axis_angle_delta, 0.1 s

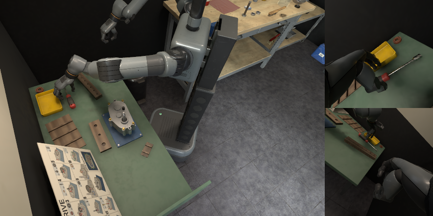R 556 -92 979, 1 0 -100, 65 76 0, 10, tips 18 28 108, 26 65 109, 6 44 75, -13 40 67. L 662 313 879, 0 0 -100, -69 -73 0, 54, tips 17 -12 123, 27 -82 124, 6 -82 124, -16 -82 121. Base. Camera 38 897 1807, 6 -57 -82, -96 -24 10

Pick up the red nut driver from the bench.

right position: 0.0 0.0 0.0; gripper: 1.0; thumb: 0.0 0.0 0.0; index: 0.0 0.0 0.0; middle: 0.0 -0.1 -0.1; ring: 0.0 0.0 0.0
left position: 0.0 0.0 -0.3; rotation: 0.20 -0.65 -0.73 0.2; gripper: 5.2; thumb: 0.0 -0.2 0.0; index: 0.0 0.2 0.0; middle: 0.0 0.2 0.0; ring: 0.0 0.2 0.0
base: 0.0 0.0 0.0
